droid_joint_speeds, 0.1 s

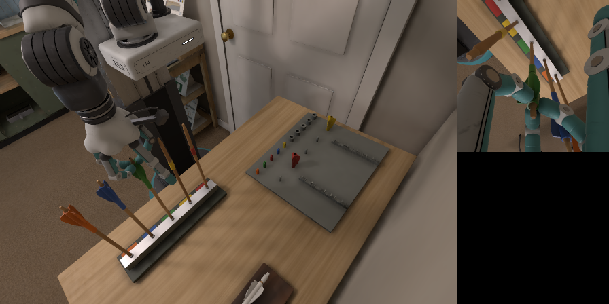R joints 35 25 103 0 51 57, 493 -306 329, 1 -1 -100, -3 -100 1, 10, tips 0 -13 133, 96 -31 142, 7 11 133, -8 11 133, -93 -30 143. Torso joints 829. Base. Camera 889 -357 718, -50 41 -76, 72 68 -11

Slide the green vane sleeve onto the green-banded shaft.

[0.01, -0.05, -0.02, 0.00, 0.07, -0.01, 0.93, 0.000, 0.000, 0.000, 0.000, 0.000, 0.000, 0.000, 0.000, 0.000, 0.000, 0.000, 0.000, 0.000, 0.000, 0.000, 0.000, 0.000, 0.000, 0.00]
